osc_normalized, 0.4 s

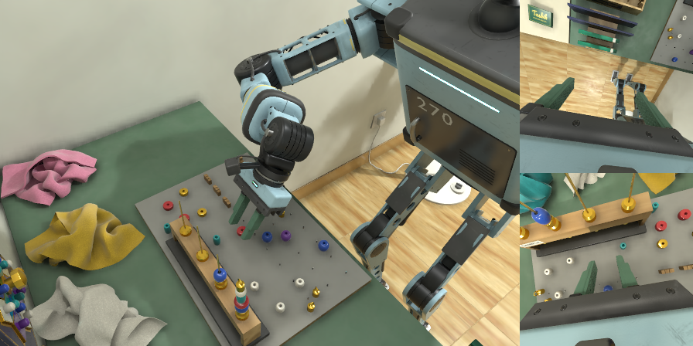R 573 -113 88, 52 0 -85, 0 -100 0, 36. L 356 325 352, 0 0 -100, 0 -100 0, 110. Base. Camera 821 311 743, -40 -57 -72, -82 57 0

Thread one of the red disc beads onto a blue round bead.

[-0.113, -0.166, -0.145, 0.000, 0.000, 0.000, 0.35, 0.000, 0.000, 0.000, 0.000, 0.000, 0.000, -1.00, 0.000, 0.000, 0.000]
